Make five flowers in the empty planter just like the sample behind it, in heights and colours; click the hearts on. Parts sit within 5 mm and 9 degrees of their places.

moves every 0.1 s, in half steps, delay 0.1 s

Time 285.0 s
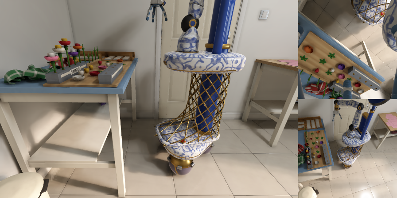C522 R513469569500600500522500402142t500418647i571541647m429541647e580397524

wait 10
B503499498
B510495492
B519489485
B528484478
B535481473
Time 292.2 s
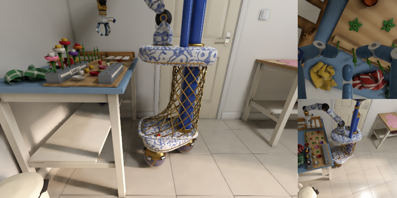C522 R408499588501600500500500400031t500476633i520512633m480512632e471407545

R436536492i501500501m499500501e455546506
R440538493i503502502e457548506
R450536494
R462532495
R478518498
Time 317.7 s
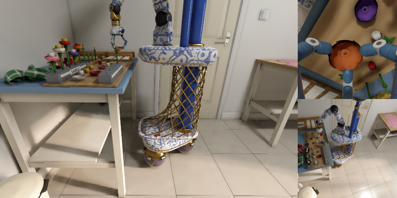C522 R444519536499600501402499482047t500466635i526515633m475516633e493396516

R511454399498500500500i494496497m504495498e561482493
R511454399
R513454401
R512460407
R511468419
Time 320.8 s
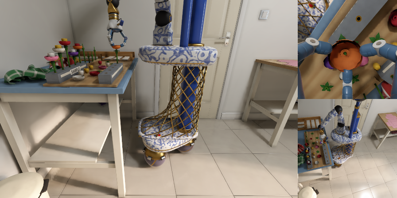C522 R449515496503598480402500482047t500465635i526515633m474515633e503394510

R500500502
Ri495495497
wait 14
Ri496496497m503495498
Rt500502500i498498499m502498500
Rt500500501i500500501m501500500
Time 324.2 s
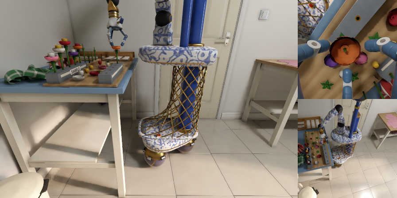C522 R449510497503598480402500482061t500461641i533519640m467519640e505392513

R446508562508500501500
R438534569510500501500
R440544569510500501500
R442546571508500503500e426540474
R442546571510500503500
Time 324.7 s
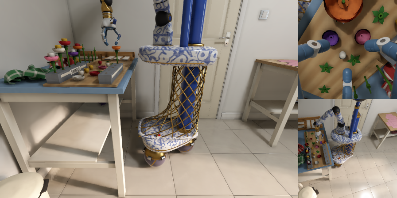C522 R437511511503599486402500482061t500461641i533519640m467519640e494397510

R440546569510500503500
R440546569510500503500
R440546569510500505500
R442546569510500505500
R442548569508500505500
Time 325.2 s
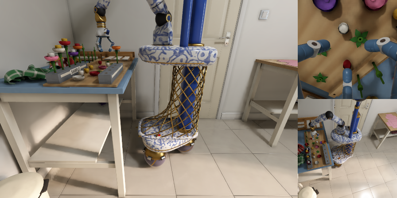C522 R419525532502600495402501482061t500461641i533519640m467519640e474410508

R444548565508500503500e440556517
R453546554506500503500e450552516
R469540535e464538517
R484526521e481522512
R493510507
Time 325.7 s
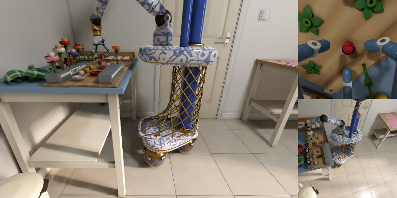C522 R406537548501600500402501482061t500461641i533519640m467519640e459424513

hold
hold
Rt500501499i499500499m501500499
R500504498t500505495i495497493m505497493
R500510498t500512493i490494493m510494493
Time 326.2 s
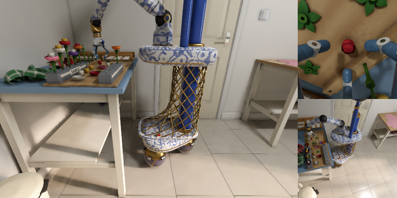C522 R405539549500600500402500482060t500462640i533519639m467519640e458425514

R498512498i490494494m510494494
R498512498i492495498m509495498
R498512498t500503498i495497499m505497499
R500514498t500502499
R500522500t500503500
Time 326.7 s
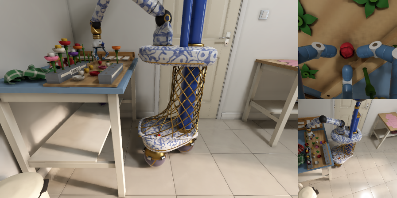C522 R405542548500600500402500482033t500474633i521512633m479512633e457427514

R500526500t500494502i497498498m504498498
R500516500t500502500i499500500m501500500
hold
Ri501501501
Rm499500500
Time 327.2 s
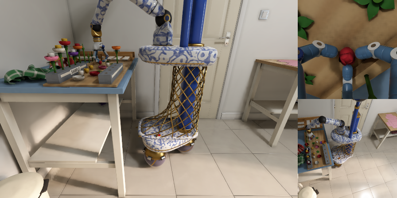C522 R405546548500600500402500482030t500476633i519511632m481511632e455429515

Rt500503500i498499500m502498500
R500500500t500505500i496497500m504497500
Rt500505500
Rt500504500i496497500m504498500
Rt500504500i496498500m504498500
Rt500499499i499500499m501499499
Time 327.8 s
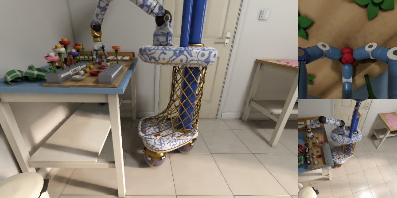C522 R405546548500600500402500482021t500481633i516509633m484509633e455429515

Rt500502498i496498497m504498497
Rt500504496i493496494m508496494
R500496500t500506496i492495494m509496494
R502482496i492495495
R509464491t500505497
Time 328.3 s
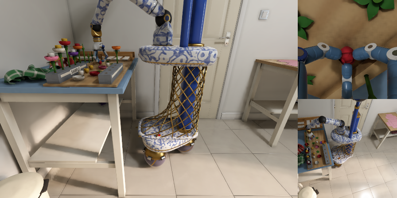C522 R405546548500600500402500482020t500481632i515509632m484508633e455429515

R527450470
R547444448
R556442435e566442456
R560442433e572444458
R560444433e577448467
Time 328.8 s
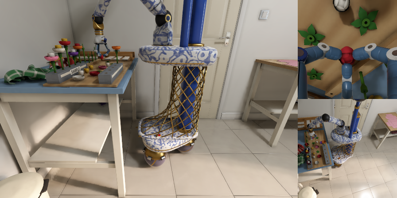C522 R414533538499600500402499482020t500481632i515509632m484508633e467417508

R560444431
R560444431
R562444431500500500500
R562444431
R562444431
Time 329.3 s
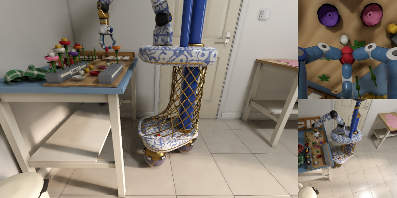C522 R430518520498600500402498482020t500481632i515509632m484508633e490402503

R560446431i493494495e582468509
R558450431
R551466440
R542482453
R522502474
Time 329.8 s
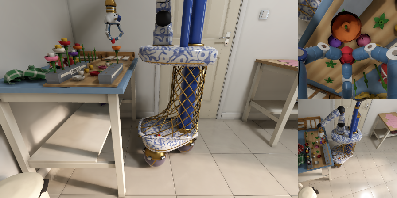C522 R446505502498600500402498482020t500481632i515509632m485508632e511393507

R507512493
R500510500
hold
hold
hold
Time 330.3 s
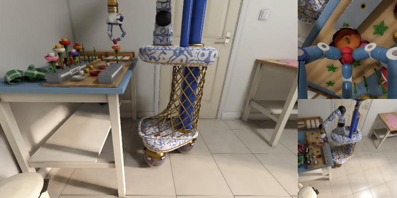C522 R449506498499600500402499482020t500481632i515509632m485508632e513393506

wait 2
R502504496
R505508492
R507510493
R507510493
R504516496i493493494
R502522498
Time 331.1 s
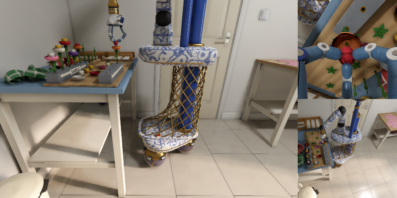C522 R450508497499600500402499482020t500481632i515509632m485508632e513394505

R500520500
R500516500
hold
R500502502
hold
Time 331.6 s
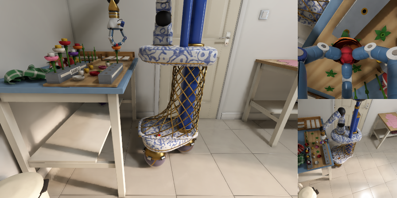C522 R450513496499600500402499482020t500481632i516508632m485508632e511395502

hold
R500508500t500508496i490492493m511496493
R500514500t500514491i483488485m519491485
R500516500t500520486i476485476m526487476
R502520500i475484476
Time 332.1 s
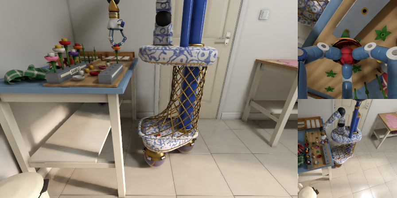C522 R450513497499600500402499482020t500481632i516508632m485508632e510395502

R502518500t500520486i474486477m526486477
R500516500
R500502500
R500488500
R500488500
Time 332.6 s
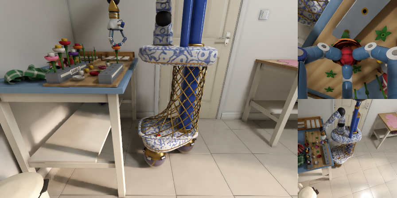C522 R450513497499600500402499482020t500481632i516508632m485508632e510395502

R502492500
Rt500520485i474486475m526485475
hold
hold
R500504500
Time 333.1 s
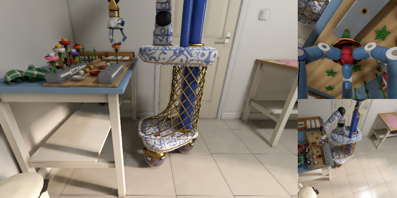C522 R450512496499600500402499482019t500482632i516508632m485508632e511395503

R500510500
hold
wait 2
Rt500511493i485492489m515492489
Rt500500499i499500500m501500500
Rt500499500i501500500m499500500
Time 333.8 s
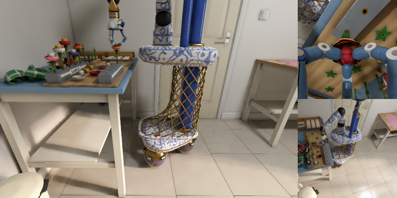C522 R450513496499600500402499482019t500482632i516508632m485508632e510395502

Rt500498500i502501500m498501500
Rt500497500
Rt500497500i503502500m497502500
Rt500497500i503502500m497502500
Rm497502500
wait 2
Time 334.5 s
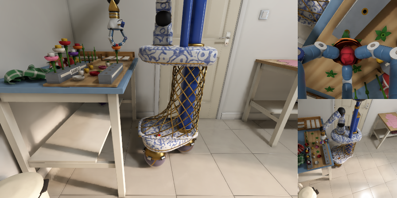C522 R450513496499600500402499482028t500477632i519510632m481510632e510395502

R500490500e506500497
R500472500e515494509
R483464509
R455470528
R430482542
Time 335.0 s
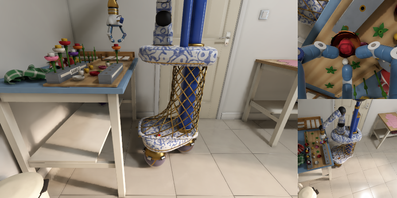C522 R447507498499600500402499482030t500477632i520511632m480511633e512394504

R417494549
R413500555
R413502555
R413504555500500500500e427536490
R413504555e424540493
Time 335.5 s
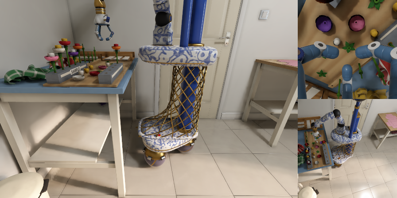C522 R425506512500600500402500482030t500477632i520511632m480511633e496400501

R413502555e425540506
R413502555e427542514
R413504555
R411506555
R424522548
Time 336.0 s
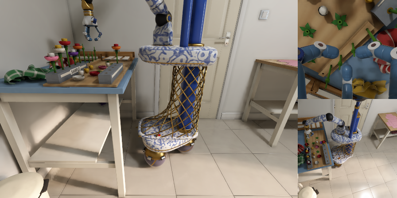C522 R404507525501600500402501482030t500477632i520511632m480511633e475412503

R445552533
R468566517
R487558507
R498538502
R502516498
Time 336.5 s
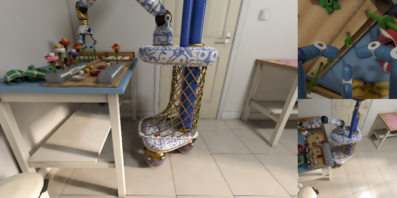C522 R391520534500600500402500482030t500477632i520511632m480511633e461424508

hold
hold
hold
R498510498
R496522498e491518493
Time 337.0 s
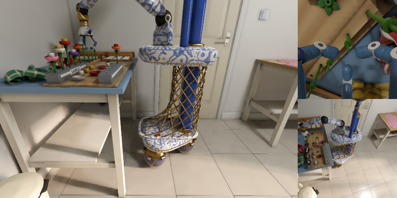C522 R391522533500600500402500482030t500477632i520511632m480511633e460425508

R496534498
R500542500
R500546500
R500542502
R500526500500500500500
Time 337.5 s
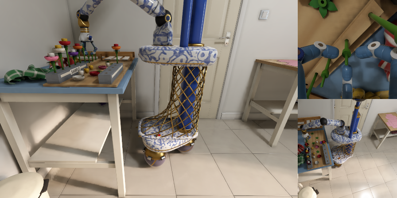C522 R390532533500600500402500482030t500477632i520511632m480511633e457430507

hold
hold
hold
Rt500506500i496498500m504498500
hold
Ri496498500m504498500
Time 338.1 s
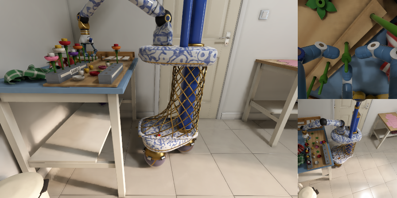C522 R390534533500600500402500482026t500480632i518510633m481511633e456432507

Rt500503500i496498500m504498500
Rt500503500i496498500m504498500
Rt500503500i496498500m504498500
Rt500504500i496498500m504497500
Rt500504500i496498500m504497500
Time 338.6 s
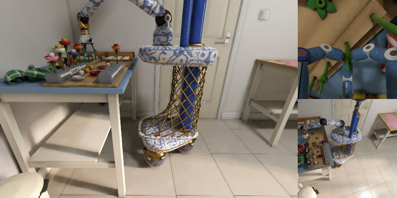C522 R390534533500600500402500482014t500485632i513507633m487508633e456432507

Rt500500499i499499499m501499499
Rt500501498i496498497m504498497
Rt500503496i494496494m507496494
Rt500505497i493496495
R500488500t500504498
R500470500m506497496
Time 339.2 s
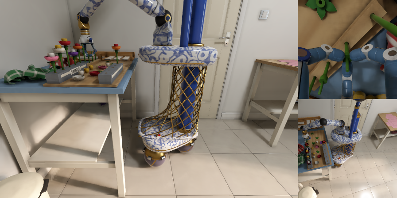C522 R390534533500600500402500482011t500486631i511506632m488506632e456432507

R500446500
R500420500
R506406495500498500500e530458497
R517400487500496500500e539454491
R535414471500494498500
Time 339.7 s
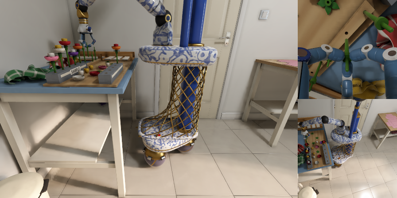C522 R391515532499600500402499481011t500486632i511506632m488506632e462423508

R554438453500494498500
R568466438500494498500
R576488430500494498500
R580502429500494498500
R580506429500494498500e569468474
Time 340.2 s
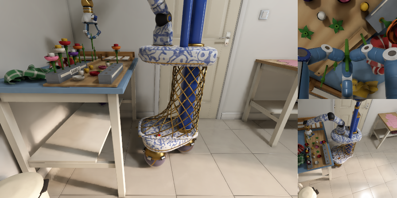C522 R405504519499600500403499476011t500486632i511506632m488506632e479409502

R583506427500494498500
R581506427500494498500
R580506429500494498500
R580506431500494500500
R580508431500494500500
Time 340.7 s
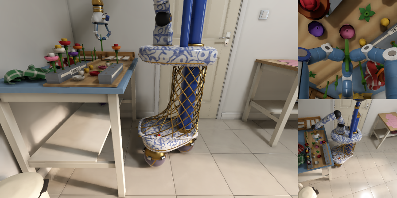C522 R429505498499600500405499470011t500486632i511506632m488506632e497401498

R578512429500494498500e553488493
R574524434500494498500e542498484
R567544442
R550556458500498498500
R524554478
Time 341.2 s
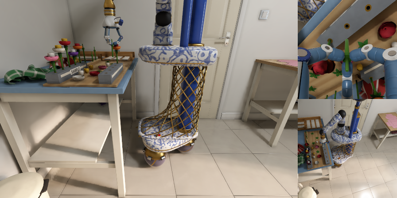C522 R449513480499600501406499466011t500486632i511506632m488506632e511399495

R507538493
R502516498
hold
R500500500498500500500
R500500500
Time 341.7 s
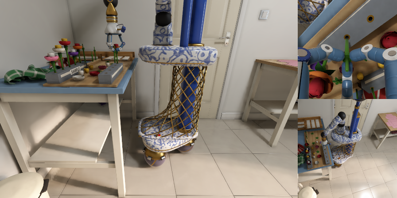C522 R451520479499600500406500466011t500486632i511506632m488506632e509402491

hold
R500502502498500500500
R498510504496500498500
R498516504496500496500
R498520502
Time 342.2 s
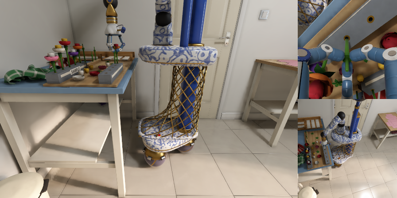C522 R451521479500600498406500466011t500486632i511506632m488506632e508402491

R500528500
R500542500
R500540500
R500526500
R500512500
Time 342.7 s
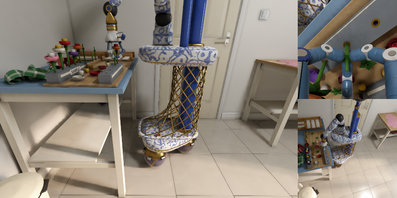C522 R450530479502600498406501466011t500486632i511506632m488506632e502406488

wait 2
Rt500502499i497498499m503498499
Rt500500501i499500500m501500500
Rt500499500i501500500m499500500
Rt500498500i501501500m499501500
Rt500497500i502501500m498501500
Rt500497500i503502500m497502500
Rt500495500i505503500m495503500
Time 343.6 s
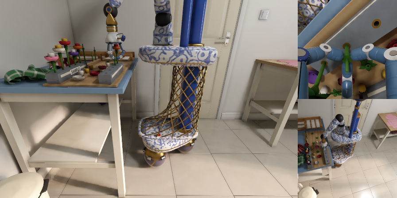C522 R450531479501600498406501466014t500484632i513507632m487507632e501406487

hold
hold
Rt500499501
R500488500
R500470500e519488508
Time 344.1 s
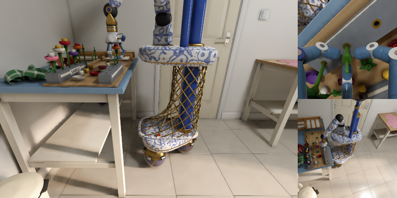C522 R450531479501600498406501466025t500479632i518510632m482510632e501406487

R494446501e529478519
R482422502e528472528
R455426504e508484519
R423452505502500500500e474510496
R409500506e446536475
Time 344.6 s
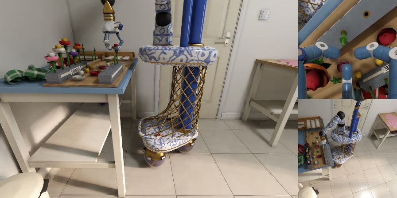C522 R446516479501600497406500466026t500479633i518510632m482510632e506401492

R417548505502500502500
R437582505502498502500
R453598504502500502500
R466594503
R478574502
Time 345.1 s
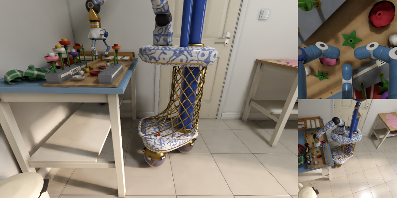C522 R427526481501600500406501465026t500479633i518510632m482510632e489415484

R488546503
R496520502
R500504500
hold
hold
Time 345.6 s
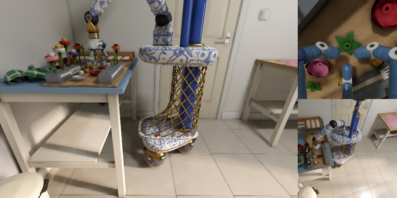C522 R423540481500600500406500466026t500479633i518510632m482510632e482422482

hold
R500524500e495516490
R500544498
R500542498
R500528502
R500516502
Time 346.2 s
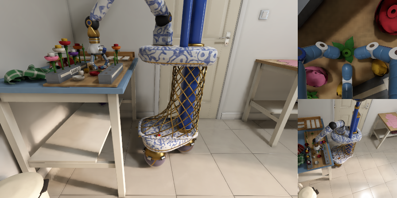C522 R423547480500600500406500466026t500479633i518510632m482510632e480427481

R500510500
hold
hold
R500500500
hold
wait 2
